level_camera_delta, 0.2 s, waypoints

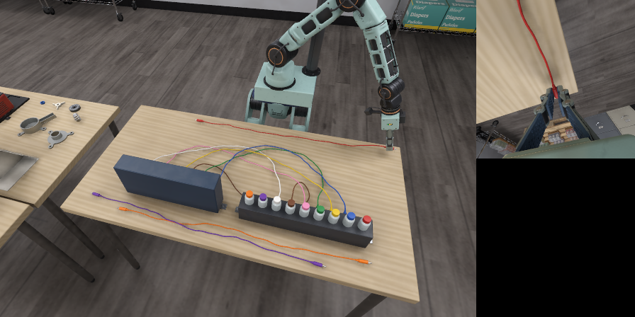R 619 882 827, 30 95 -11, 35 0 94, 11. Base. Camera 936, -2 75 66, 100 3 0

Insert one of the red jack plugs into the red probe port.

R463458449501536501490
